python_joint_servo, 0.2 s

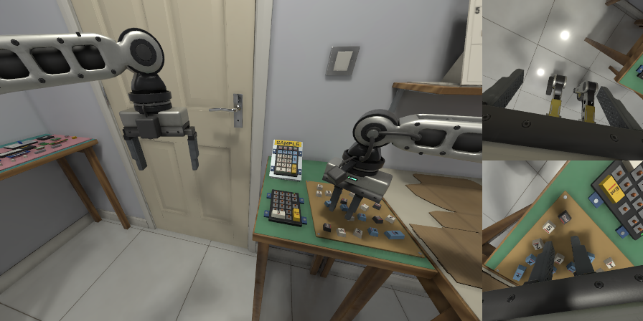R joints 114 55 -110 108 -77 86 -84, 421 -249 56, 0 0 -100, 72 69 0, 26. L joints 121 37 -101 92 115 -97 54, 447 164 173, 0 0 -100, 0 -100 0, 110. Torso joints 261. Base. Camera 131 0 355, 88 0 -48, 0 -100 0
right.servo_j([1.997, 0.969, -1.920, 1.890, -1.344, 1.504, -1.465])
right.gripper.move(0.026)
left.servo_j([2.120, 0.639, -1.768, 1.598, 2.013, -1.697, 0.943])
left.gripper.move(0.110)
torso.move(0.261)
base.move(0.000, 0.000, 0.000)

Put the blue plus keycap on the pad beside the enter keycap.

right.servo_j([2.048, 1.133, -1.968, 1.917, -1.373, 1.541, -1.273])
